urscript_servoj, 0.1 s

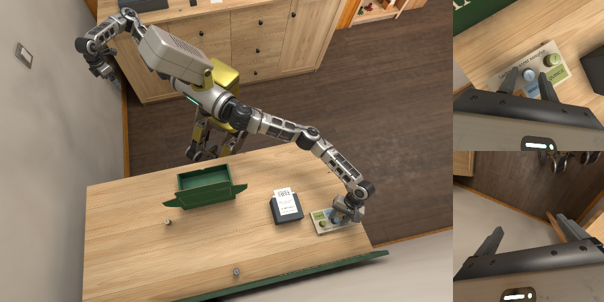R joints 30 113 -4 117 -59 104 -156, 269 -400 265, 0 0 -100, 0 100 0, 110. L joints 113 120 -96 47 95 -81 -65, 85 785 50, 42 7 -90, 16 -99 0, 42. Torso joints 380. Base. Camera 499 559 1132, -31 -30 -90, -64 77 -4
servoj([0.5310, 1.9767, -0.0768, 2.0429, -1.0231, 1.8142, -2.7269]) # right
rq_move(0) # right
servoj([1.9660, 2.0920, -1.6723, 0.8189, 1.6611, -1.4172, -1.1337]) # left
rq_move(157) # left
set_torso([0.380])
set_base([0.000, 0.000, 0.0000])

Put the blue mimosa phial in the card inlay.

set_base([0.000, 0.000, -0.0001])
